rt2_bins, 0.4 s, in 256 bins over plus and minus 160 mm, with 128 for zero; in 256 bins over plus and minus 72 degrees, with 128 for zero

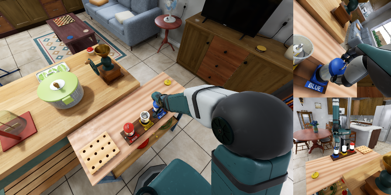R 292 479 135, 20 -2 -98, 20 98 2, 44, tips 18 16 124, 22 78 125, 4 73 125. Base. Head 50 57. Camera -15 226 805, 35 42 -84, 77 -64 0

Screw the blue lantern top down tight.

0 128 128 128 126 121 138 180 128 129 127 128 127 127 128 128 128 128 128 128 128 128
